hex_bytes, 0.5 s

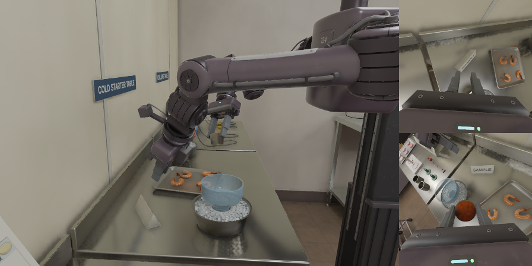R 60 217 824, -24 79 -57, -67 29 69, 47. L -95 262 615, -35 85 39, 43 -22 87, 24. Base. Camera 435, 0 25 97, 100 -2 0

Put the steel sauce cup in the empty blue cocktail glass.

A6748FB029026CE4259E08EF79085A7797D47E1C72800800800
